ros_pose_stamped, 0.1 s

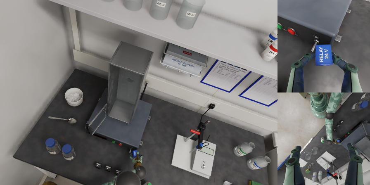R 300 45 524, 0 0 -100, 0 100 0, 83, tips 0 -50 96, 0 49 97. L 516 214 68, 29 68 -67, 92 -39 0, 22, tips 0 16 96, 0 -17 96. Camera 219 18 1208, 38 43 -82, 87 -45 17
right_pose: {position: {x: 0.2997, y: 0.0455, z: 0.5245}, orientation: {x: 0.000, y: -1.000, z: 0.000, w: 0.000}}
right_gripper: {position: 0.0832}
right_thumb: {thumb_x: 0.0000, thumb_y: -0.0495, thumb_z: 0.0964}
right_index: {index_x: 0.0000, index_y: 0.0490, index_z: 0.0969}
left_pose: {position: {x: 0.5157, y: 0.2139, z: 0.0683}, orientation: {x: -0.763, y: -0.504, z: -0.337, w: 0.224}}
left_gripper: {position: 0.0223}
left_thumb: {thumb_x: 0.0000, thumb_y: 0.0163, thumb_z: 0.0957}
left_index: {index_x: 0.0000, index_y: -0.0169, index_z: 0.0960}

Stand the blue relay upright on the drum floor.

right_pose: {position: {x: 0.2997, y: 0.0451, z: 0.5245}, orientation: {x: 0.000, y: -1.000, z: -0.001, w: 0.000}}
left_pose: {position: {x: 0.5145, y: 0.2103, z: 0.1084}, orientation: {x: -0.763, y: -0.504, z: -0.337, w: 0.225}}
left_gripper: {position: 0.0073}
left_thumb: {thumb_x: 0.0000, thumb_y: -0.0034, thumb_z: 0.0869}
left_index: {index_x: 0.0000, index_y: 0.0118, index_z: 0.0811}
